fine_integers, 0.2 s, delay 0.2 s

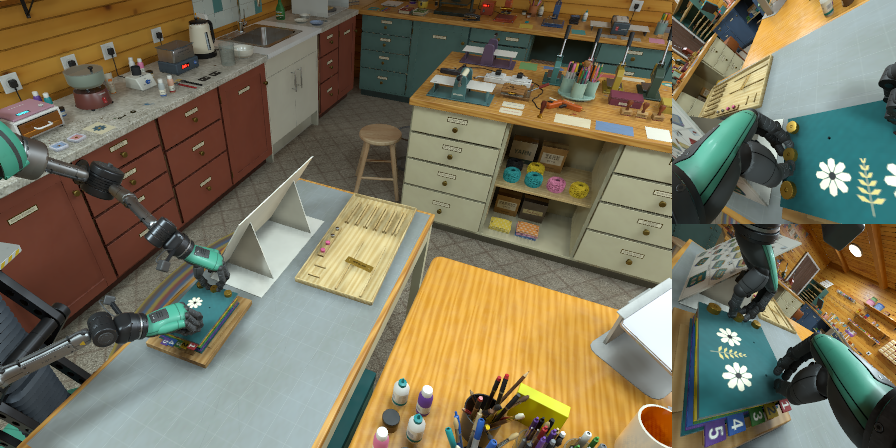R 517 75 82, 32 28 -91, 66 62 42, 2, tips 15 39 124, 23 56 126, 6 56 126, -10 40 66, -21 39 60. L 513 229 79, -1 1 -100, -96 -28 0, 12, tips 13 -31 124, 24 -60 126, 6 -57 124, -10 -40 60, -21 -39 55. Base. Camera 988 -568 977, -12 78 -61, 99 17 1
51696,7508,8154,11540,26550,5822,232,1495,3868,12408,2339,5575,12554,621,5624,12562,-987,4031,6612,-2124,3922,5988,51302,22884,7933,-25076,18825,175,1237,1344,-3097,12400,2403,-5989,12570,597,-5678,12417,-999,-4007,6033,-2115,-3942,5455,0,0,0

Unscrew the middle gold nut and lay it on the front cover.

51707,7350,7305,11572,26598,5680,1558,1395,2568,12708,2339,5506,12547,619,5549,12552,-996,4058,6570,-2131,3934,5954,51331,22723,7939,-30805,5549,125,0,1582,-4028,12130,2324,-5290,12364,594,-5336,12338,-999,-4107,5733,-2115,-4042,5255,4,0,-2
